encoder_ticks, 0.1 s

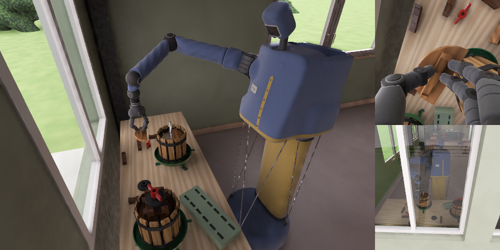R joints 108 45 -121 95 -71 11 -57, 810 -363 311, 1 0 -100, -96 -27 -1, 16, tips 0 -17 177, 15 29 178, -15 15 179. Torso joints 781. Base. Camera 890 893 1095, -27 -80 -54, -94 34 -4
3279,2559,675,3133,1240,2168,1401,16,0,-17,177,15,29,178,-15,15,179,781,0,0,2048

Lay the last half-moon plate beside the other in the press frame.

3315,2595,684,3216,1219,2167,1439,1,0,-5,172,15,28,178,-15,-1,172,781,0,0,2048
